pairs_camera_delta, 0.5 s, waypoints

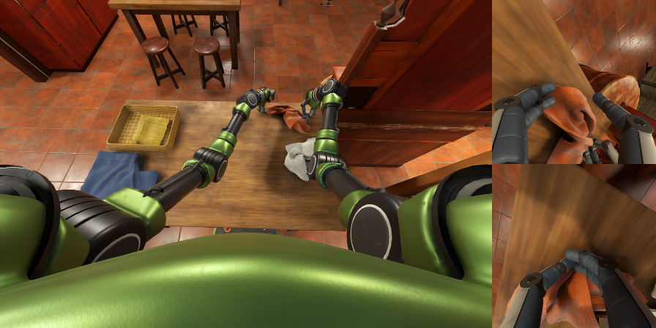R 328 -272 908, -1 39 92, 48 81 -34, 0, tips 0 -5 144, 12 -3 143, -12 6 146. L 126 -335 915, 37 -3 93, 56 -79 -25, 55, tips 0 37 145, 12 -35 146, -12 -35 147. Base. Head 0 66. Camera 1537, 0 -41 -91

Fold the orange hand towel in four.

R: position x=-64 y=+1 z=+2 rotation rx=-0.1 ry=-1.2 rz=-2.7 thumb thumb_x=+0 thumb_y=+30 thumb_z=-21 index index_x=+0 index_y=-18 index_z=-12 middle middle_x=+0 middle_y=-26 middle_z=-14 | L: position x=-63 y=+11 z=-2 rotation rx=+0.1 ry=+0.0 rz=+0.0 grip=+2 thumb thumb_x=+0 thumb_y=+0 thumb_z=+0 index index_x=+0 index_y=-1 index_z=+1 middle middle_x=+0 middle_y=-3 middle_z=+1 | base forward=+0 left=+0 turn_left=+0.0 | head pan=+0.1 tilt=+0.0
